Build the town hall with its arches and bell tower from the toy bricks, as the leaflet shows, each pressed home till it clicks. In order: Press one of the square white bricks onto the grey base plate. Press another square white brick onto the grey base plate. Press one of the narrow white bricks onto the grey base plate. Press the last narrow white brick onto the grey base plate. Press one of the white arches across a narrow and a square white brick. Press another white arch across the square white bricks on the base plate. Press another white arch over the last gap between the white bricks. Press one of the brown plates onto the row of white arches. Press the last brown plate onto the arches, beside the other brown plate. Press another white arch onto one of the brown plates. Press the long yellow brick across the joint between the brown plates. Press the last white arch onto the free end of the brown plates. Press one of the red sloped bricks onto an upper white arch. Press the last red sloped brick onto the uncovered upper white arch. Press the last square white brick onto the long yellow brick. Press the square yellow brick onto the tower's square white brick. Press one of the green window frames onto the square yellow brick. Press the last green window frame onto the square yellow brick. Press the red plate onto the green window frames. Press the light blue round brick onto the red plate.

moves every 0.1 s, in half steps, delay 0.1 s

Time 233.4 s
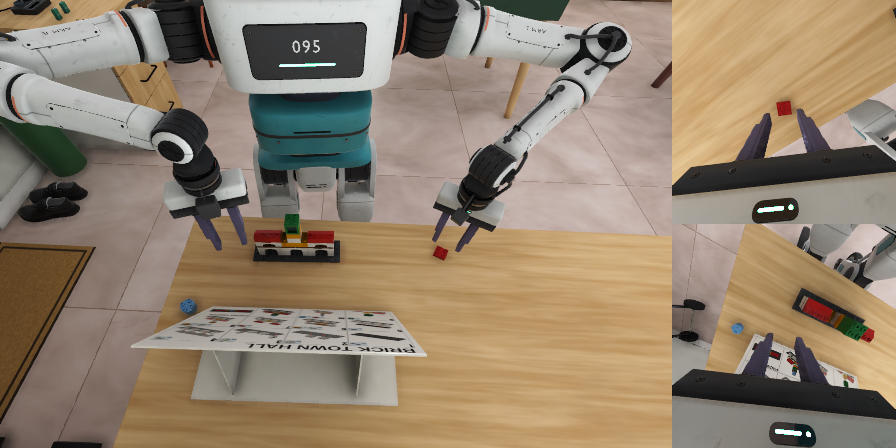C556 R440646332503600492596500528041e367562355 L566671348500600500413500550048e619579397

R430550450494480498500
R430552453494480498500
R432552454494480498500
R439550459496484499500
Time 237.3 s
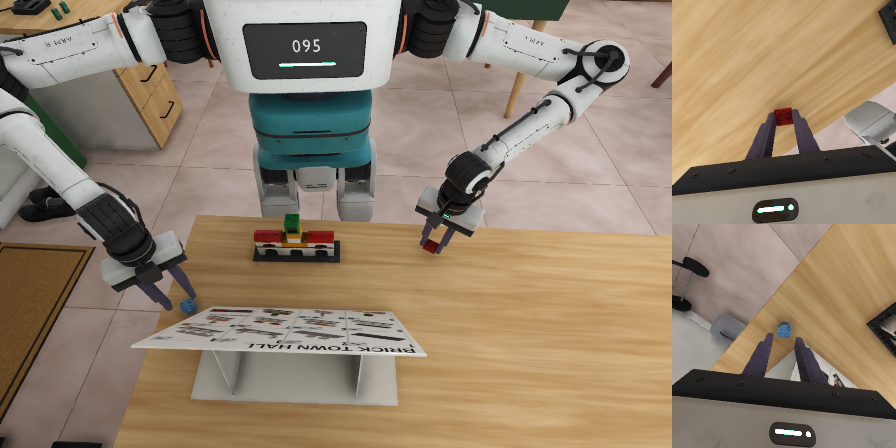C556 R411670312508599487586500552041e356573369 L555673349500600500418500557030e616582388

L411450503500530500500
L410452502502532501500
L410454502502534501500
L407454502500534500500e435490413
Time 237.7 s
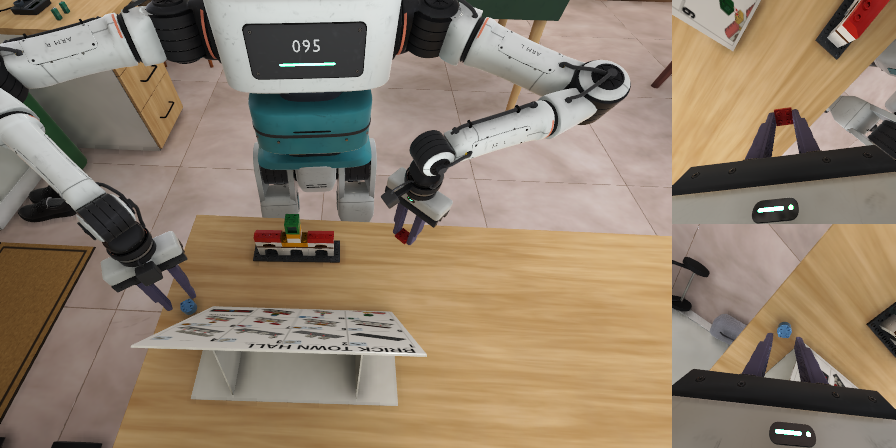C556 R411670312508599487586500552041e356573369 L536662349500600500434500575030e608583372

L407456502499534502500e429484419
L407456502502536501500e423484424
R500500500 L407458502502536501500e419482431
L407458502499534502500
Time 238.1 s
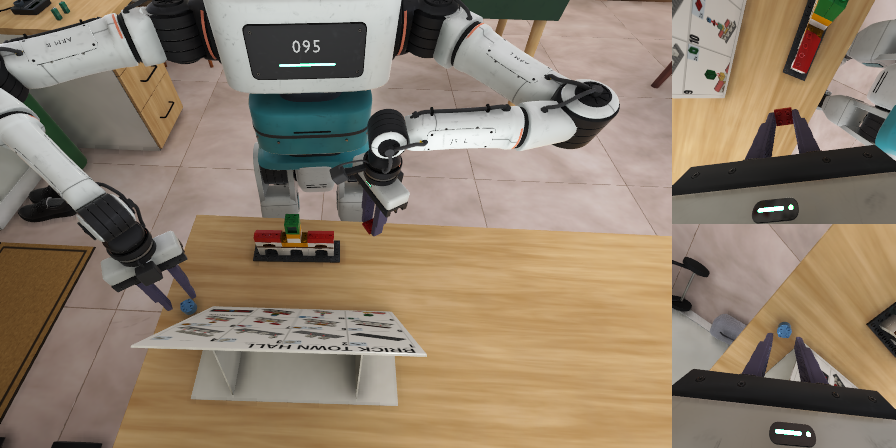C556 R411670312508599487586500552041e356573369 L515652350501600500457500590030e592580354

L407460502499534502500
L405462501502534501500
L403466500502532501500
L405470501499530502500
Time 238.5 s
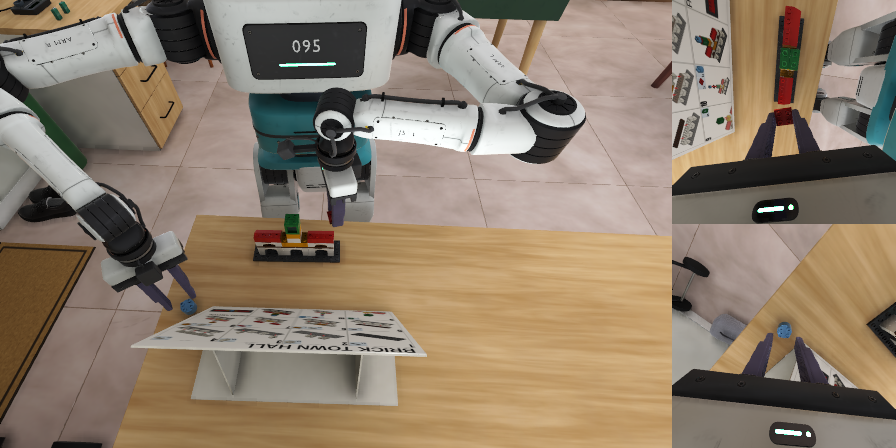C556 R411670312508599487586500552041e356573369 L494644350501600500482500598030e571576341

L410480502499526502500
L420492501499522502500
L441510501499514502500
L466524501499508502500
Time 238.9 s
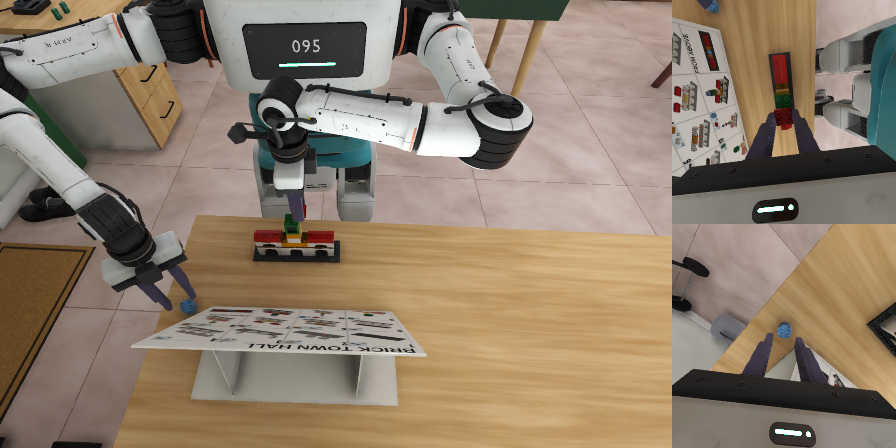C556 R411671312508599487586500552041e356573369 L475640351500600500500500600030e550574336

L486524500
L496516499e500504500
L500512500e500496500
L501508498e500498500
